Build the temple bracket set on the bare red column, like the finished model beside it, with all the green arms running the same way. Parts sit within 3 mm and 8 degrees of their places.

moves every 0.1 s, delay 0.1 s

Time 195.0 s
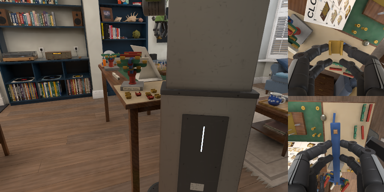C519 R584477573500600500539500408013t518486646i518515646m482515646r482486646e595432496 L532498578500600500574500567026t518520647i518479647m482487644r482513644e520450500

Lt500496499i500507498m500498501r500502501 B462500500
Li500506498m500496501r500504501 B474500500
Lt500498499i500505499m500495501r500505501 B488500500
Li500504499m500496501r500504501 B498504505
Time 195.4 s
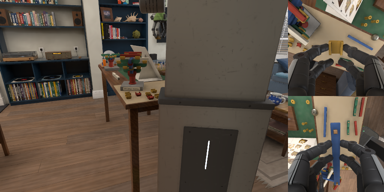C519 R582477558500600500539501408013t518486646i518515646m482515646r482486646e594432485 L529497564500600500574500567026t518521647i518478647m482487645r482514645e519450489

Li500503499m500497501r500503501 B501512517
Lt500496499i500505499m500500501r500501500 B501524532
Lt500494499i500508498m500504499r500496499 B500535545
Lt500493498i500510497m500505498r500495498 B500544557
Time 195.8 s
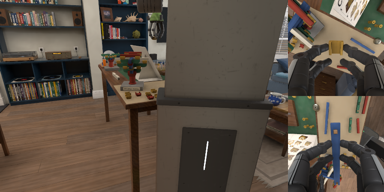C519 R567479563498600500545500411013t518486646i518515646m482515646r482486646e576432488 L514498565499600499570501571027t518521647i518478647m482483646r482517646e501450487

Lt500494498i500509497r500496499 B499550566
Lt500496499i500507498m500499500r500500501 B498554571
Li500505499m500497501r500503501 B498554572
R506500498500500500500 Lt500497499 B499552570
